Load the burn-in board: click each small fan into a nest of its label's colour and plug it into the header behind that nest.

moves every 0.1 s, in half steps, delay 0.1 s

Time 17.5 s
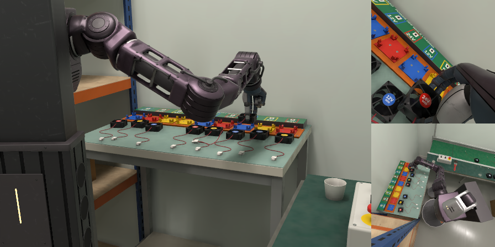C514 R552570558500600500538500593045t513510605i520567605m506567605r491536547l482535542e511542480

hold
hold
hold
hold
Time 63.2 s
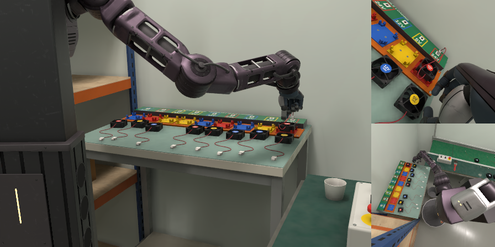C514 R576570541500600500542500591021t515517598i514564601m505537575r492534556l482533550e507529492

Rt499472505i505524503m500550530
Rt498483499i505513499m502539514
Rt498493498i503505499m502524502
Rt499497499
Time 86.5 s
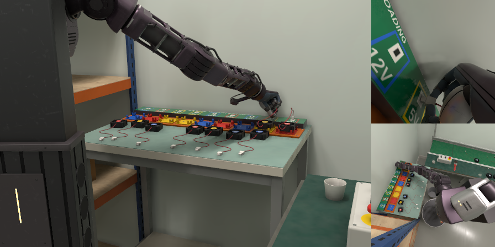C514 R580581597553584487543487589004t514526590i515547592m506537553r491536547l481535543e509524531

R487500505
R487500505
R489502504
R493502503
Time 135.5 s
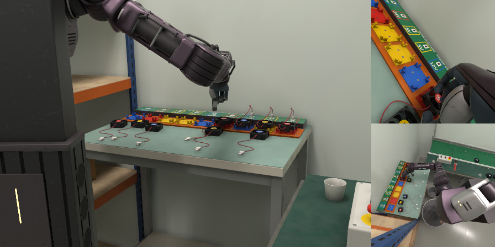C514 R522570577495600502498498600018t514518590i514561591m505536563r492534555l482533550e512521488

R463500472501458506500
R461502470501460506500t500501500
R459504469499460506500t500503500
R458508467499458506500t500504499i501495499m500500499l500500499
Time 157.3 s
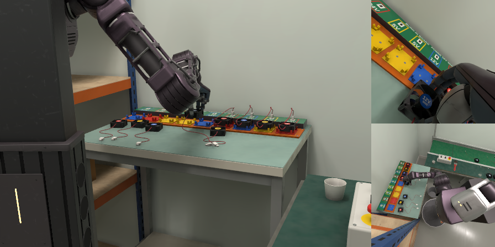C514 R504571581501600500545499589045t513509605i520566606m506566605r491536547l482535543e499538495

R421500559500496500500e518498573
R454500564e516494573
R514502550500498502500e528478544
R573500525
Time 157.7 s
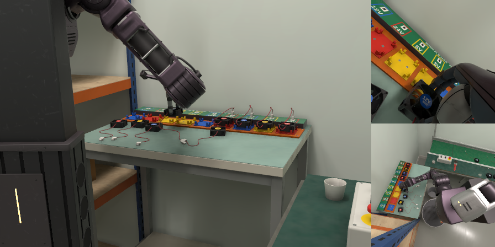C514 R490571593501600500544500590045t513509605i520566606m506566605r491536547l481535543e503536508

R608502512
R614502511502498500500
R596514517
R571528523
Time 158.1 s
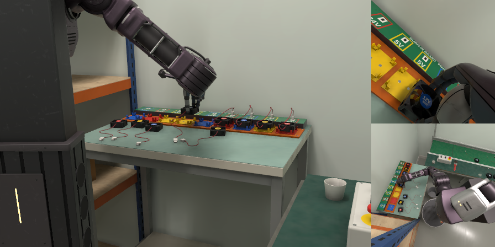C514 R511572596500600500543500590045t513509605i520566606m506566605r491536547l481535543e510529508

R537534520
R513530509
R500520502
hold
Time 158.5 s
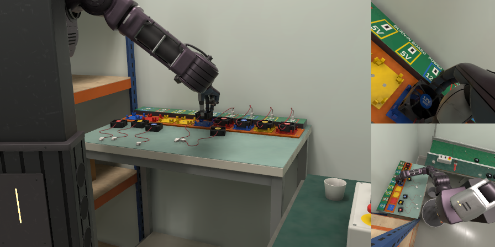C514 R518578599500600500542500591045t513509605i520566606m506566605r491536547l481535543e509530510

hold
hold
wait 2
R500498498
hold
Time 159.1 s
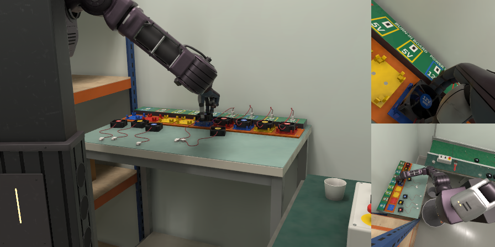C514 R518579599500600500542500591045t513509605i520566606m506566605r491536547l481535543e508530510

hold
hold
Rt501527495i499487498m499487497
R500502500500498500500t503541487i499480495m499480493
R500506500t504547482i498476493m499476491
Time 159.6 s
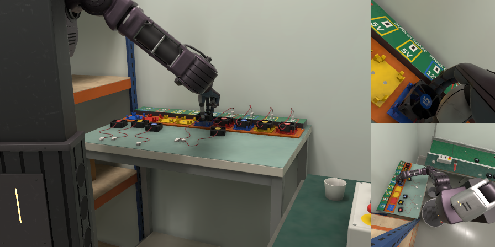C514 R518579599500600500542499591044t513509605i520566606m505566605r491536547l481535543e509530510

R500508500t505547481i498475493m499475491
R498510502t505547481
R498512502
R498516500
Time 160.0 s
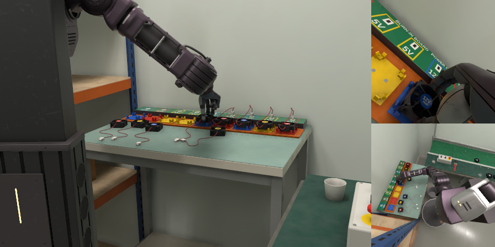C514 R519581599500600500542500591043t512510605i520566605m505566605r491536547l481535543e508531510

R498522500
R498528498
R498534500t506550478i497473492m500473489
R498536500
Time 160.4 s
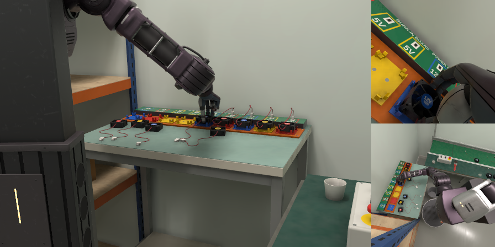C514 R519582599501600502542498591043t512509604i520565605m506565605r491536547l481535543e507531511

hold
hold
R496530497
R496520497
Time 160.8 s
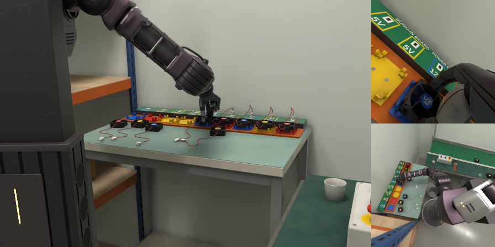C514 R519582599500600502542498591043t513508604i520564605m509564604r491536547l481535543e507531511

R496510497
R496500497
R496494497
hold
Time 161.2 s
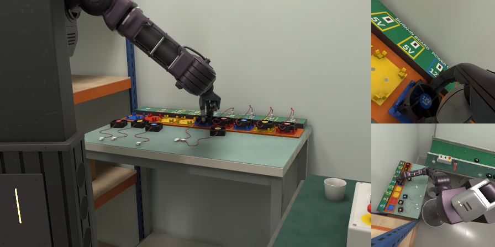C514 R519582599500600500542500591043t513509604i520565605m509565605r491536547l481535543e508531510

hold
Rt503540488i498479495m496479493
Rt501515499i499493499m498492499
Rt500499500i500501500m501501500
Rt500497500i500503500m502503500
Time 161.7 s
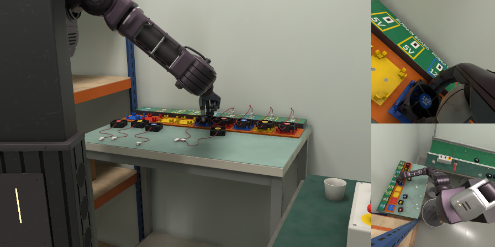C514 R519581599500600500542500591045t513508604i521566605m507566606r491536547l481535543e508531510

Rt500495499i500504500m502504499
Rt500489499i499513500m499513499r500500501l501498502
Rt500493500m498511500r500498505l500499502
Rt499498500i499505499m497505500r500499504l500498505
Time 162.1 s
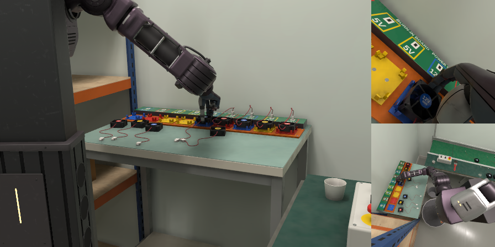C514 R519581599500600500542500591063t513500604i520576606m509575605r491536548l482534544e508531510

Rt500503500l500499503
Rt500503500i500498500m498498500r501498503
Rr501498503l501500501
R498496500
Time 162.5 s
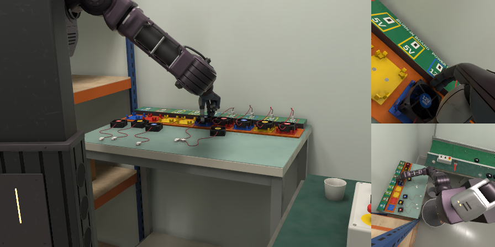C514 R519581599500600500542500591063t513501604i520577605m506577605r492533553l482533547e508531510

R498492500r500500501l500500501
R498484500r500501501l500500501
R498476500l500500501
R498466500l500500502
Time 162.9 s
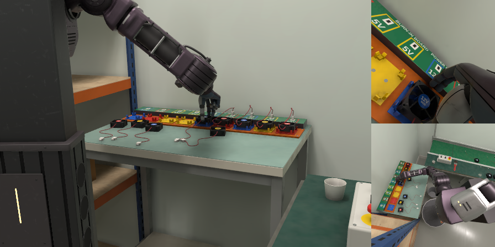C514 R519579599500600501542499591063t513502604i520577605m505577605r492533555l482533549e509530510

R498464500
R498468502
R498480500
R498490500
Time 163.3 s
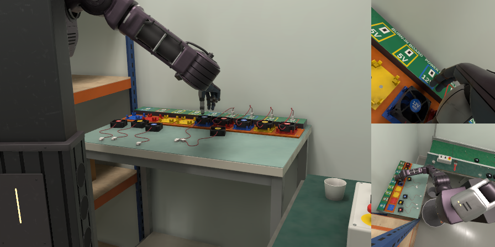C514 R519573599500600501542499591063t513502604i520577605m505577605r492534555l482533550e511527510

R498496500
hold
hold
hold
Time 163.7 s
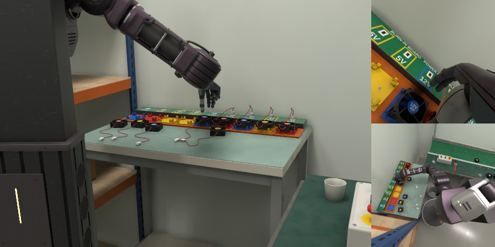C514 R519572599500600500542500591063t513502604i520577605m505577605r492534555l482533550e511527510

R498500500m500499500
Rt500497500i498504500m499489497
Rt500493501i496508500m499471485
Rt500490500i494510499m500466469
Rt500491499i495508498m501474462
hold
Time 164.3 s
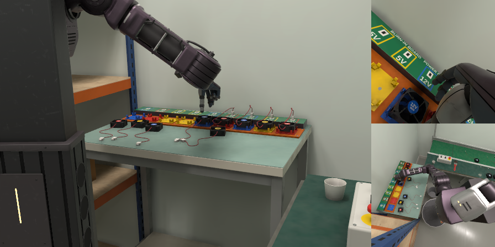C514 R519572599500600500542500591059t513493604i515587605m504543582r492534555l482533550e511527510

hold
hold
hold
hold
hold
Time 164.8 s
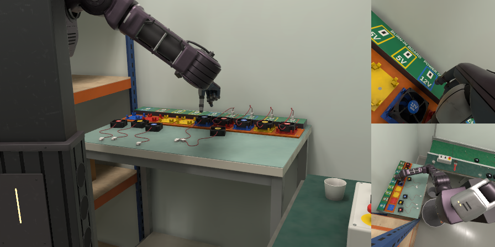C514 R519572599500600500542500591060t513490603i513587604m505536563r492534555l482533550e511527510

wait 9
R495496493500492500500t500507500i500494500
R489494485500484500500t500512497i499488493
R484492478502474500500t500515491i500488492
R482492476502466502500t500514487i500489487
R482492476502462502500t500511490i501490492
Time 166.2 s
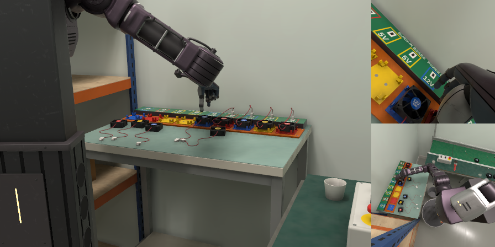C514 R517571596500600501529499596038t513504598i513574598m505536563r492534555l482533550e514522505

R482494478502462502500t501510495i501490496
R482496480502460502500t501510498i501490499
R482498480500460502500t500505499i500495499
R481498482499460504500i501495500
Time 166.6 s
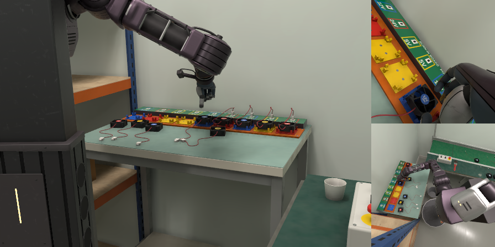C514 R513570591498600502502498600019t514517591i514561592m505536563r492534555l482533550e519514502

R483498482499460504500
R483498484499460504500t500501500i500498500
R483498484500462502500t501503500
R482500486500462502500t501502500
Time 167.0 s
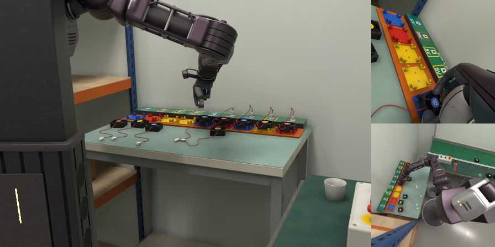C514 R510570588495600500475499597016t513519590i514558592m505536563r492534555l482533550e522507502

R482500486500460502500t501503499i501496498m500500499l501500499
R482500486499460504500t500501500i500499500l501500500
R482500486499460504500t500503499i500497499
R482498486499460504500t500500501i500502501
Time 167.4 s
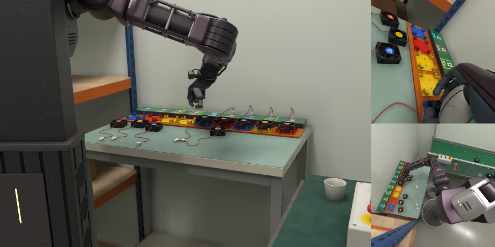C514 R507570585494600498450498587012t514521590i515556591m505536562r492534555l483533550e521508504

R482500486500460502500i500502501m500500501
R482502486500460502500
R484504487498460502500
R484504489498460502500
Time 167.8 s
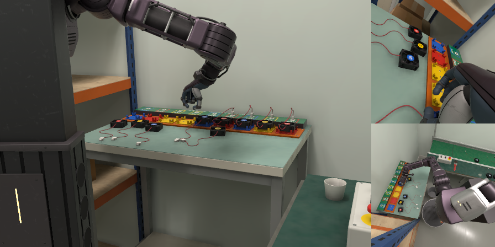C514 R504570582492600496428497569013t514522591i515557592m505536563r492534555l483533550e520511506

R482506486498462502500
R482508486498462502500
R483508484498460502500e499502526
R482510486498460502500e500496529
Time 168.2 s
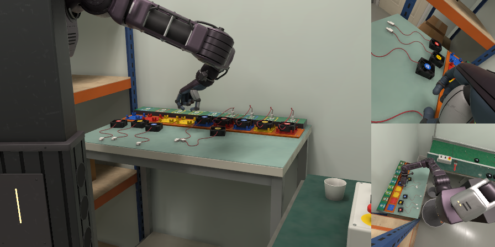C514 R501572579493599493412497547013t514522591i515557592m505536563r492534555l483533550e519513511

R484514487498462502500e500496529
R484518487498462502500e496502530
R485520485498462502500e496504530
R485524485496462501500e492508529
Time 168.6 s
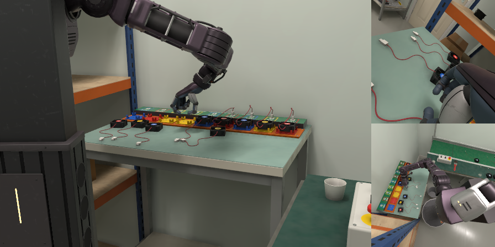C514 R498575576494599489402497522013t514522591i515557592m505536563r492534555l483533550e519513517

R487528485496464501500e491510527
R488532487498476500500e494508521
R490532488500488500500e498502512
R494522491500496500500
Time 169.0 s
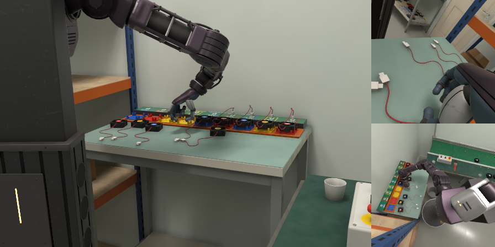C514 R496581573496599486400496501013t514522591i515557592m505536563r492534555l483533550e518515521

hold
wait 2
R498498502
R495498503 B500500498
R490500508500498500500 B500500494
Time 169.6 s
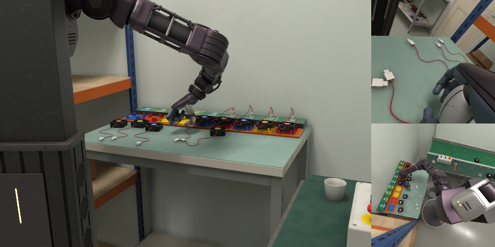C514 R496583572496599486400496500013t514522591i515557592m505536563r492534555l483533550e517515521

R485500511500494500500 B500500489
R482500517500494500500 B500500486
R479498522500494498500 B500500483
R477498524500492498500e490506529 B500500480
